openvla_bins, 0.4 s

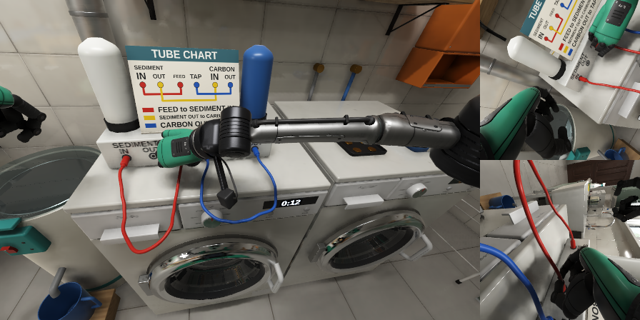R -145 3 451, -19 11 97, -98 8 -20, 0, tips 19 35 105, 19 52 106, 7 45 63, -10 43 56, -22 42 51. L -352 -15 279, -30 71 64, -22 60 -77, 17, tips 17 -25 107, 17 -70 108, 6 -44 74, -10 -40 66, -21 -40 59. Base. Camera 321, 6 -78 -62

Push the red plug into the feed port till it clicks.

129 130 126 128 128 128 0 127 117 132 126 142 132 128 127 134 128 127 130 128 127 130 128 128 129 129 128 125 92 126 139 134 127 118 134 128 128 128 128 128 128 128 128 128 128 128 128
